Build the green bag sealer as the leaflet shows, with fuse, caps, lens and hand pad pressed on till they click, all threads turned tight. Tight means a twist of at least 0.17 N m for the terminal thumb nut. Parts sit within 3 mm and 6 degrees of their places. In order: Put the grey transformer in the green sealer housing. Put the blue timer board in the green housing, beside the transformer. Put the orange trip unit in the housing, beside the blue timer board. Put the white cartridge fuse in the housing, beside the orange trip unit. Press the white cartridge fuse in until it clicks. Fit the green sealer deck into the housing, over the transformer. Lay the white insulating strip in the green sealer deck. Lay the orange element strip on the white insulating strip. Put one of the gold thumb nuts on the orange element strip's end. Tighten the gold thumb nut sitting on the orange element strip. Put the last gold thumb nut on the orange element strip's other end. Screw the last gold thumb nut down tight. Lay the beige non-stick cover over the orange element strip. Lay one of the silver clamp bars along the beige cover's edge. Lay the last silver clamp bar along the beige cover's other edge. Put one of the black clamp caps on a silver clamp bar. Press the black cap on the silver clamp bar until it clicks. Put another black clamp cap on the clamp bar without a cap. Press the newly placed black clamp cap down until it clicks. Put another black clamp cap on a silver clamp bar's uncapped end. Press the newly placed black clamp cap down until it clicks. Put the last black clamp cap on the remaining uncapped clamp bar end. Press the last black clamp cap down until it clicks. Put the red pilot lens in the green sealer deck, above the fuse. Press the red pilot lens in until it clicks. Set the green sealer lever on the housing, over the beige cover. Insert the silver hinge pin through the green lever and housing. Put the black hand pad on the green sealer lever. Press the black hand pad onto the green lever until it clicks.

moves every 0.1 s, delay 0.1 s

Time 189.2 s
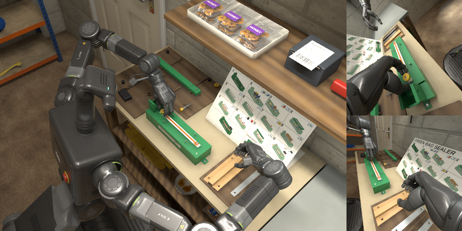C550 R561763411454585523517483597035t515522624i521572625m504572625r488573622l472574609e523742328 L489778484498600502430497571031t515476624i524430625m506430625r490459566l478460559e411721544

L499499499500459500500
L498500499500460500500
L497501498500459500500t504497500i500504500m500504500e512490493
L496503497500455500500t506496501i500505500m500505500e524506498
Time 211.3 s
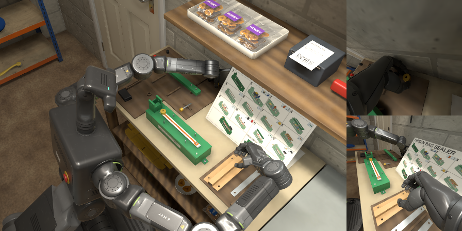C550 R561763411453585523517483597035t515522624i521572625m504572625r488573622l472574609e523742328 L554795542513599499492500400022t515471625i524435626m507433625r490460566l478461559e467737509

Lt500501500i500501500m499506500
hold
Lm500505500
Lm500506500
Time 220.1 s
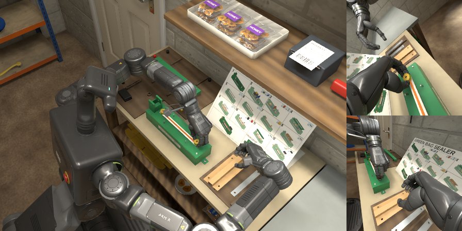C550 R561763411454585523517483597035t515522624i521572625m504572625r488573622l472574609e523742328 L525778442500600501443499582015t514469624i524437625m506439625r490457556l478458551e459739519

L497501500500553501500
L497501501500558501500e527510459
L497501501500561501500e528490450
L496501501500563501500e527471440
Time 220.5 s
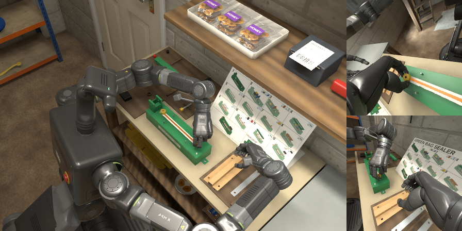C550 R561763411453585523517483597035t515522624i521572625m504572625r488573622l472574609e523742328 L525778441501600500515500599015t513469624i524437625m506439625r490457556l478458551e467745508

L497501501501558500500t502493498i499507498m500503499e522472437
L497500502501546500500t501499500i500501500m500501500
L497500502501525500500t501500500i500498500m500499500
L498500502501499501500t501501500i500497500m500498500
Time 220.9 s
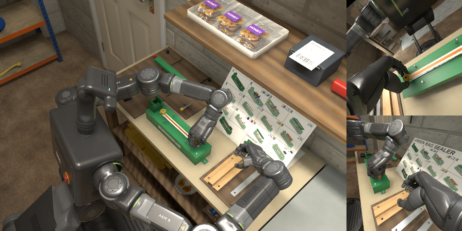C550 R561763411454585523517483597035t515522624i521572625m504572625r488573622l472574609e523742328 L525778441501600500573500569016t512470624i524438625m506439625r490457556l478458551e476736487

L498499503501473500500t501501500i500497500m500497500e492499529
L498497502500453500500t501502500i500497500m500497500
L497495502500441500500t501505500i500495500m500492500r500501502l500501501e474493561
L497495500499437500500t501505500m500493499r500501504l501502505e470488557
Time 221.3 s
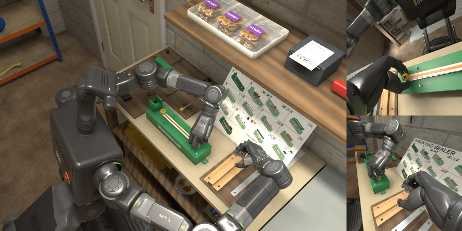C550 R561763411454585523517483597035t515522624i521572625m504572625r488573622l472574609e523742328 L525778442501600501553499585022t513472624i524434625m506435626r490457556l478458551e473736496

L498496500499438500500t501503500i500498500r500503505l500501504e468477547
L498498499499442500500t501501500m500499500r500502506l501501506e471466531
L498497499499446500500m500502500r500500504e473452515
L498497499499451499500r500500504l501501504
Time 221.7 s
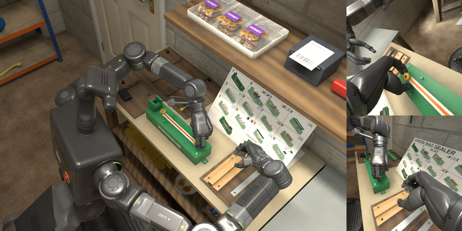C550 R561763411453585523517483597035t515522624i521572625m504572625r488573622l472574609e523742328 L525777442500600502464498593031t514476624i524430625m506428625r490460563l478460557e461727514

L498498499499456499500t501500500l500500502
L498499499499459499500e486441469
L498499499499460500500r500500501
L498498500500460500500e487442440
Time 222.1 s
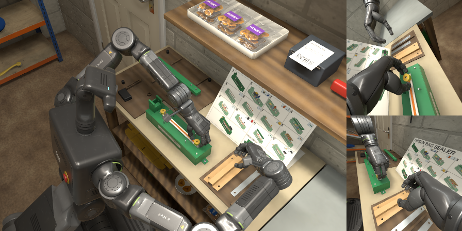C550 R561763411453585523517483597035t515522624i521572625m504572625r488573622l472574609e523742328 L524777442500600501421499561031t515476624i524430625m506430625r490460565l479461559e453705510

L498498501500459500500e492458443
L499499501500455500500e501481459
L499501501499451500500e514504478
L500502500499446499500t500495500i500505500m500505500e525520487
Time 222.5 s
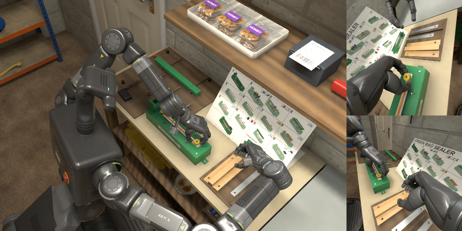C550 R561763411454585523517483597035t515522624i521572625m504572625r488573622l472574609e523742328 L524777442499600501400499500030t515476624i524430625m506430625r490460566l479461559e449687490

L500501499500442499500e535535490
L499501499500443500500t500495500i500505500m500505500e538542488
L498501499500454500500t500496500i500505500m500505500e533542490
L497500500500474500500t501500500i500502500m500502500e523536500
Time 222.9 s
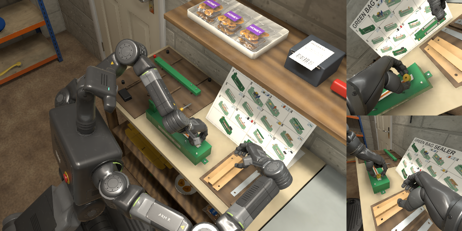C550 R561763411454585523517483597035t515522624i521572625m504572625r488573622l472574609e524742328 L525778442500600500428500431021t514472625i524436625m506435625r490460566l479461559e461698485

L497500500500501501500t501495498i500501499m500501499r500500499e514535520
L498500501500527501500t502490497i499504498m500502498r500500497l500500498e507539540
L498500501499547500500t501485495i499507497m500506497l501500497e496538554
L499499501499558500500t501487496i499508498r500500497
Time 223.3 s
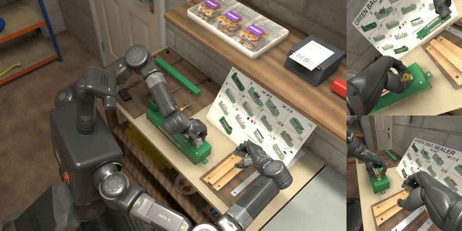C550 R561763411454585523517483597035t515522624i521572625m504572625r488573622l472574609e523742328 L524778442499600500421500439017t515470624i524436625m506438624r490460564l478461558e467713492

L499499501500562500500r500500497l501499498
L499499500500561500500t500488497r500500497l501500498
L498499500499555500500i499509498r500500497l500500498
L498499500499550500500r500500497l500500498e489522523
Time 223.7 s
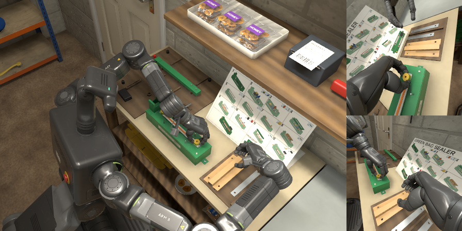C550 R561763411454586523517483597035t515522624i521572625m504572625r488573622l472574609e523742328 L524778442499600501401499517016t515469623i524436625m506438624r490460561l479460555e461724513

L498499500499548500500
L498499500499548500500i498509497r500499498l500499498
L498500500499547500500e507526498
L498500500499549500500
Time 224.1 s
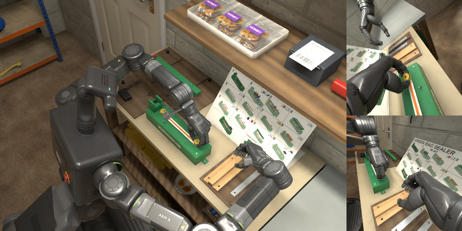C550 R561763411454585523517483597035t515522624i521572625m504572625r488573622l472574609e523742328 L525778442500600501433499574016t515468624i524436625m507438624r491459558l479460553e458733520

L498499500500550501500t500489497r499499498l500499498
L498500500500553501500e524518468
L498500500500558501500
L497500500499562501500r500498499e529493446
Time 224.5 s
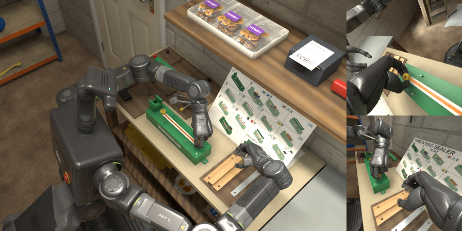C550 R561763411454586523517483597035t515522624i521572625m504572625r488573622l472574609e523742328 L525778442501600501488499599016t514468624i524436625m506437624r490459556l478459551e465742513

L497500500500564501500r500499500e529480435
L498499500500556501500t501495498i500504499m500503499e523479435
L497499500500544501500t501500500i500499500m500499500r500501500
L497499501500527500500t501500500i500498500
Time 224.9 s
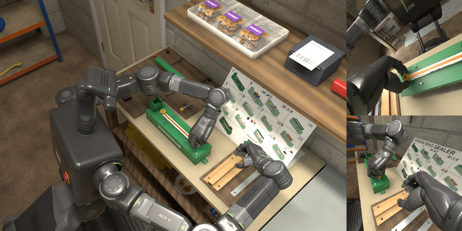C550 R561763411453585523517483597035t515522624i521572625m504572625r488573622l472574609e523742328 L525778441500600499570500571017t513469624i524437625m506438624r490458556l478458551e475738490

L497498501501513500500t501500500i500497500m500498500
Lt501501500i500497500m500498500
Lt501503500i500496500m500497500
Lt501503500m500496500
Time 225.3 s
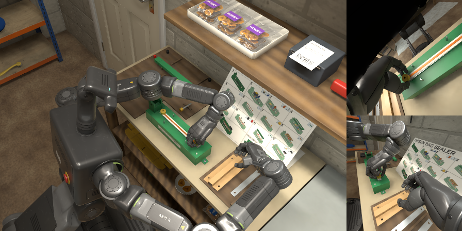C550 R561763411454586523517483597035t515522624i521572625m504572625r488573622l472574609e524742328 L524778442500600500582500557022t513472624i524433625m506435624r490458556l478458551e477737482

L499499500500499500500m500497500
L499499500500490500500t501502500r500501502l501502502
L499499500500477500500t501502500i500499500r500501506l500502505
L498498501500461499500m500499501r500501505l500501504e487499546
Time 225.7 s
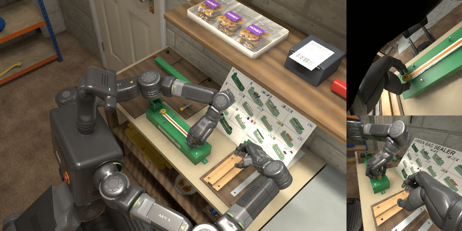C550 R561763411454585523517483597035t515522624i521572625m504572625r488573622l472574609e523742328 L525778442500600500577500564028t514474624i524431625m506431624r490459557l479460552e477737483

L498496501500447499500l500501506
L498495501500439499500r500499504e472491561
L498496500499437500500l501500504e469486554
L498497500498440499500e469477543
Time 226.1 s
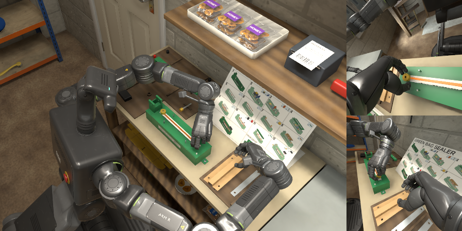C550 R561763411454585523517483597035t515522624i521572625m504572625r488573622l472574609e523742328 L525778442500600502514498599030t515475624i524430625m506430625r490459563l478461558e469736504

L498498499498446499500r500500502e471462527
L498498500499450499500
L498498500499455499500r500501501
L498499500499458499500e485446483
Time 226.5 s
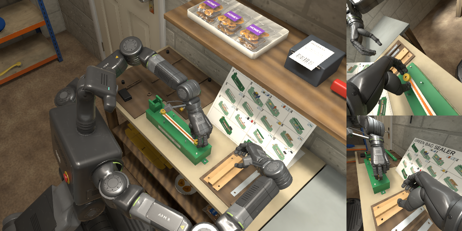C550 R561763411454585523517483597035t515522624i521572625m504572625r488573622l472574609e523742328 L525777442500600501444499583030t515475624i524430625m506430625r490459565l479461560e458721516

L499499500499459500500
L499498500500460500500
L498498500500460500500e491448447
L498498500500460500500e496464451
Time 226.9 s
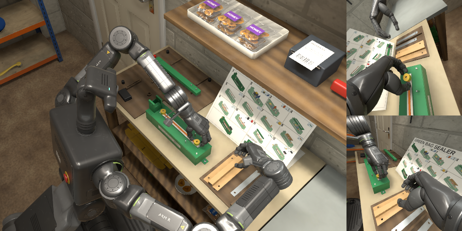C550 R561763411453585523517483597035t515522624i521572625m504572625r488573622l472574609e523742328 L525777442500600501409500540030t515475624i524430625m506430625r490460566l479461560e452699505

L498500500499454500500e506487465
L499501500499448500500m500501500e519510480
L500501500500443499500t500495500i500506500m500505500e530527486
L500501500500440499500t500491500i500510500e538541486
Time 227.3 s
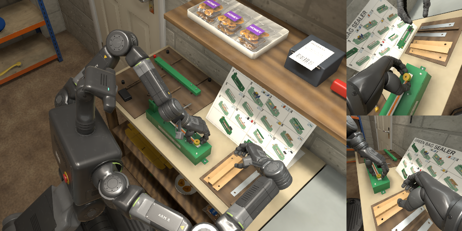C550 R561763411454585523517483597035t515522624i521572625m504572625r488573622l472574609e523742328 L524778442499600500403499476030t515475624i524430625m506431625r490460566l479461560e453691491

L498502499500446500500t500497500i500504500m500505500e537546487
L498501499500458500500t500502500i500504500m500505500e530542488
L498500500500482501500t502497499i500501499m500501499e520538503
L498500500500509501500t502490498i499504499m500503498r500500498l500500498e511536523
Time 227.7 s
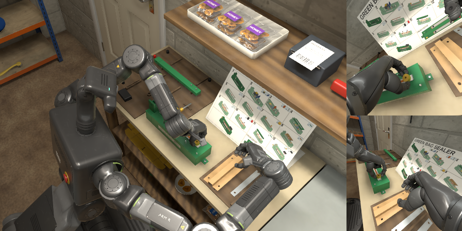C550 R561763411454585523517483597035t515522624i521572625m504572625r488573622l472574609e523742328 L525778441500600501438501422021t514473624i524437625m506437625r490460566l479461560e466707486

L497500501499534501500t502484496i499506498m500505497r500500497e502544545
L498499501499551500500t501487497l501500497
L499499502500559500500t500487496i499508498r500500497
L499499501500563500500r500500497l501500498
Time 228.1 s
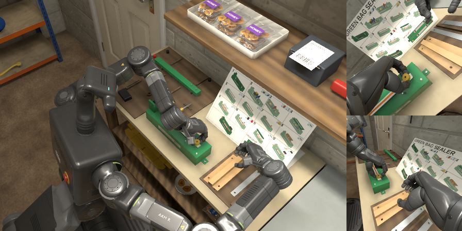C550 R561763411454586523517483597035t515522624i521572625m504572625r488573622l472574609e523741328 L524778442499600500408499461017t516470624i524437625m507438624r490460563l479461557e467722501

L499499501500560500500t500486496i499509497m499505498l500500498
L499499501499553500500t500487496r500500497l500500498
L499499500499550500500
L498499500499548500500r500499497l500499498
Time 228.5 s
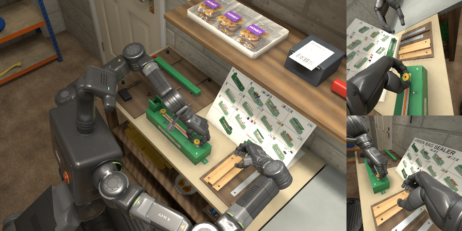C550 R561763411454585523517483597035t515522624i521572625m504572625r488573622l472574609e523742328 L524778442499600501408499538016t516469624i524437625m506438624r491460560l479460555e460730517

L498499500499547500500
L498499500499547500500e507519495
L498499500499549500500t500488497r499499498l500499498
L499499500500550501500
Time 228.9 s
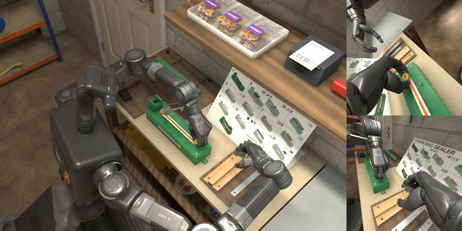C550 R561763411454585523517483597035t515522624i521572625m504572625r488573622l472574609e523742328 L525778442500600501450499587016t515469624i524437625m506437624r491459557l479459553e460739519

L499499500500555501500
L498500500500559500500r500498499e528505454
L497500500499563500500e528484445
L498500500500562500500t501490497i498507498m500504499r500499500e524470437
